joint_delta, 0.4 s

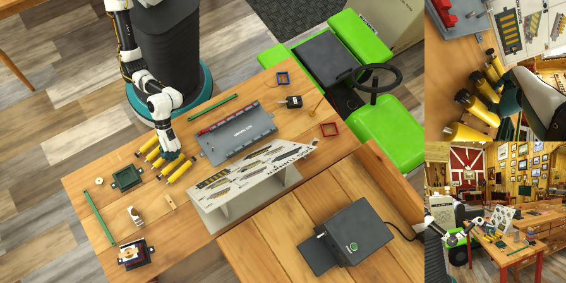R joints 34 20 92 -3 -80 -16, 583 -438 24, 2 -50 -87, 100 4 0, 15, tips 15 25 124, 15 69 125, 6 43 74, -10 40 66, -21 39 59. Torso joints 272. Base. Camera 996 -631 1315, -24 26 -93, 68 73 3

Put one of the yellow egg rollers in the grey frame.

R500499496499503500494t500504500i500496500m500500500r500500500l500500500 B500500500
